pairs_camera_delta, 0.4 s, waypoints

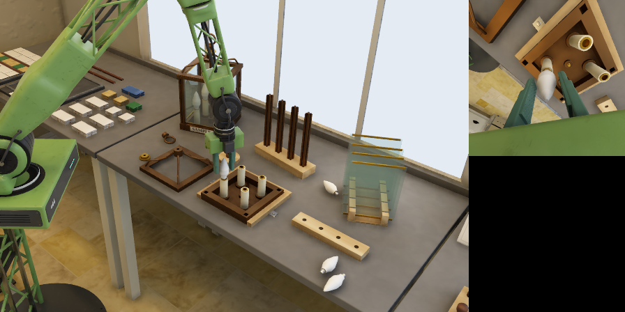R -33 46 1611, -2 84 55, 91 -21 35, 41. Base. Camera 1029, 2 -84 -54

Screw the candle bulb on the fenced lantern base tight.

position x=+0 y=+0 z=+0 rotation rx=+0.3 ry=-16.6 rz=-10.8 grip=-15 | base forward=+0 left=+0 turn_left=+0.0
